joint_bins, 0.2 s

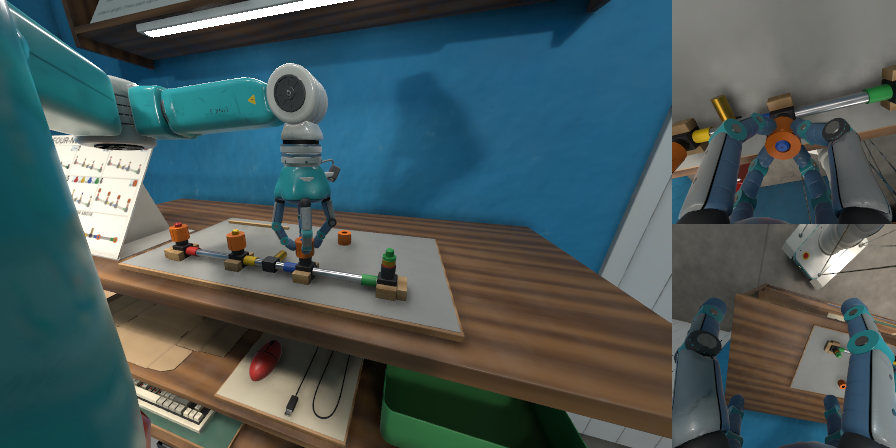R joints 123 34 -79 78 123 -98 -18, 418 -21 360, 0 0 -100, 0 100 0, 126, tips 0 -73 123, 72 0 123, 0 72 123, -72 0 123. L joints 34 79 -31 129 -96 95 24, 339 357 82, -1 1 -100, 86 -50 -1, 23, tips 0 18 123, 19 0 123, 0 -19 123, -18 0 122. Torso joints 419. Base. Head 47 19. Camera 141 68 234, 64 69 -33, 73 -68 0

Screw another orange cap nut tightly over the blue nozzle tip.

128 128 128 128 128 128 128 255 128 128 128 128 128 128 128 128 128 128 128 128 128 128 128 128 128 128 128 17 128 128 127 129 128 128 128 128 128 128 128 128 128 128 128 128 128 128
